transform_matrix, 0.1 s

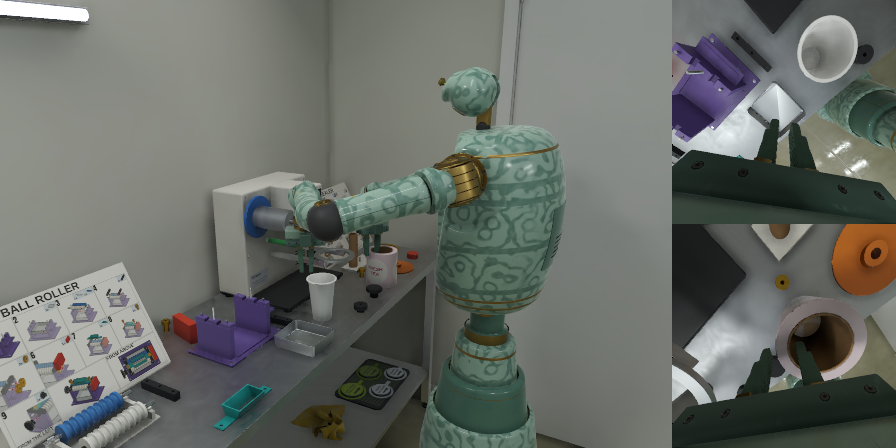R 462 -194 893, 1 0 -100, -51 -86 -1, 33. L 471 232 975, 0 0 -100, -85 -52 0, 16. Base. Camera -286 1433 1520, 46 -84 -28, -88 -48 -1
right matrix: 0.858 -0.513 0.012 0.462 -0.513 -0.858 0.003 -0.194 0.009 -0.009 -1.000 0.893; gripper: 0.033
left matrix: 0.524 -0.852 0.001 0.471 -0.852 -0.524 -0.004 0.232 0.004 0.001 -1.000 0.975; gripper: 0.016
base: 0.000 0.000 0.000

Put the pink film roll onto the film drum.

right matrix: 0.858 -0.514 0.013 0.462 -0.514 -0.858 0.003 -0.194 0.010 -0.009 -1.000 0.888
